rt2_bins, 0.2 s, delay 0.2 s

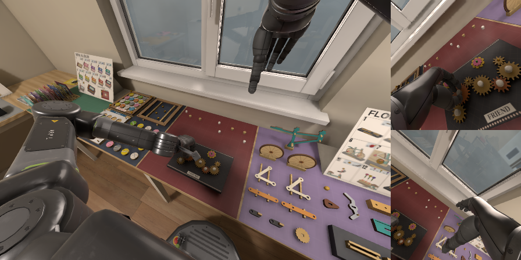R 436 29 432, 0 0 -100, 100 0 0, 96, tips 15 -12 123, 21 106 124, 4 106 125, -13 107 122, -28 104 102. L 393 211 44, -1 0 -100, -100 6 1, 12, tips 15 -32 124, 24 -60 126, 6 -59 125, -10 -40 59, -21 -40 53. Camera 106 35 576, 61 29 -74, 40 -92 -3

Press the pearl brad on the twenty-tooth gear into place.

0 128 128 128 128 128 128 0 128 128 128 128 128 128 128 128 128 128 128 128 128 128 128 128 128 133 128 128 128 217 128 128 128 128 128 128 128 128 128 128 128 129 128 128 129
